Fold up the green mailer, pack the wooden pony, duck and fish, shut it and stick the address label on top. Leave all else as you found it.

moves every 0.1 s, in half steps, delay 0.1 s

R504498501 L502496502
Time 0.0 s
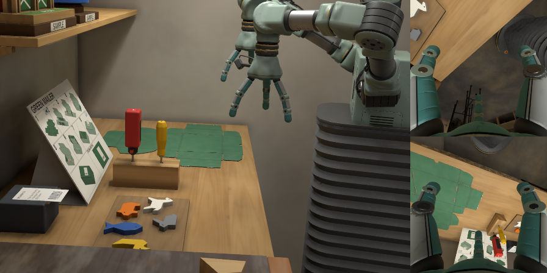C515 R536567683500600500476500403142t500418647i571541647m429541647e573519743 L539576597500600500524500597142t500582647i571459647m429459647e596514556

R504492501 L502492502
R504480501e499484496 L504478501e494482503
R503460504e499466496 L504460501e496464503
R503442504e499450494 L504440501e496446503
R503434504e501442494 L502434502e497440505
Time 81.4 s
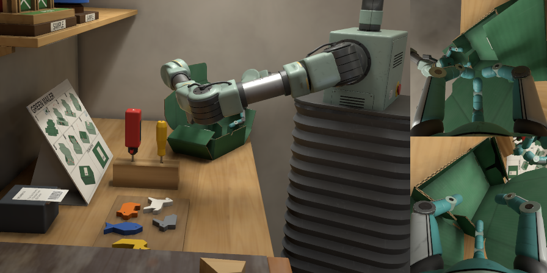C515 R522618744448554434416453528066t500459644i536521645m466522644e622574782 L500603702538568563465573442015t500516632i512490633m488491632e503573601

L494486479505502513500t500504500i505499500m495498500
Rm481500500 L497496482505502515500t500504500i504499500m495498500
L500502480505502515500t500504500i504499500
Rm481499501 L502508479505504517500t500504500i504498500m496499500
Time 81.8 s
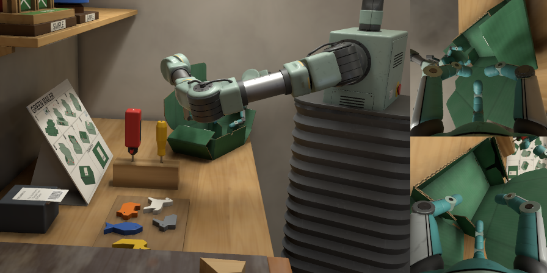C515 R522618744448554434416453528067t500458644i536521645m466522644e622574782 L498600698533569564458572444026t500521632i518489633m482489632e502570596

Rm481499501 L502512477505504517500t500503500m497499500
Rm480499501 L502516477505504517500t500504500i503498500m496498500
L504518477503502516500i503499500
L504522477503502516500t500503500i503499500m497499500
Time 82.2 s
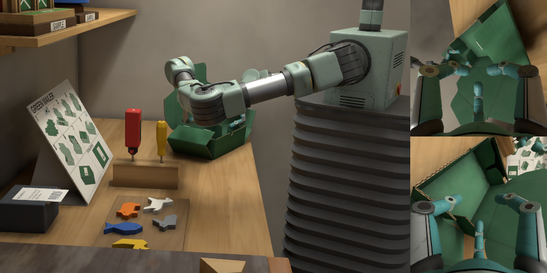C515 R522618744448554434416453528067t500458644i536521645m465522644e622574782 L498602694527570566450569447035t500526632i522487633m478487632e503571590

Rm480498501 L506524476503502516500t500504500i504499500m496498500
L506524476503504518500i503499500
L508524476505504517500t500504501i504498501m496498501
Rm479498500 L506526476503504518500t500504502i505497503m495497503
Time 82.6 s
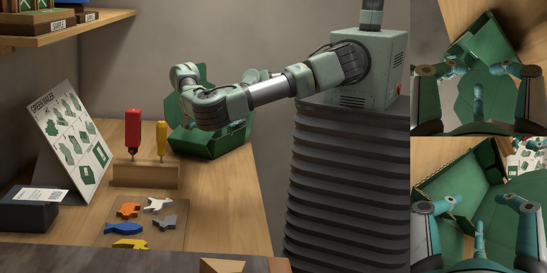C515 R522618744447554434416453528068t500458644i536521645m465522644e622574782 L499606690521571567443564449043t500530632i526485633m474485633e505573584

L506526476503502516500t500504503m496498503
L506528476503502516500t500503503i503498503m497498503
Rm479498500 L508526476503502516500t500505505i504498504m496498504
Rt500497501 L506526476503504518500t500503503
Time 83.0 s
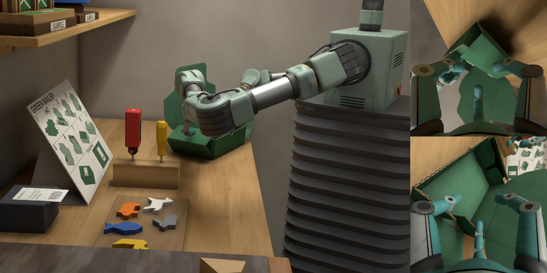C515 R522618744447554434417453528068t500458644i536521645m465521644e622574782 L500611685515572568436560452054t500534636i530483636m470483636e508575578

L506522478503504516500t500505505i503498505m497498505
Rm479498500 L506518480503504514500t500501502i501499503m499499503
Rt500497500 L503512485502502512500t500503503i502499503m498499503
L502510491t500502502
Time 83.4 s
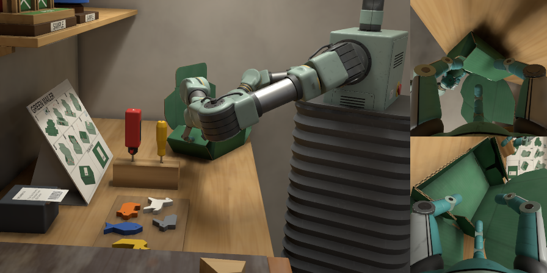C515 R522618744447554434417453528068t500458645i536521645m464521644e622574782 L500615681510571569430554454062t500538641i534480641m466480641e510576573

Rm478498500 L501504496501500506500
Lm500500501
hold
hold
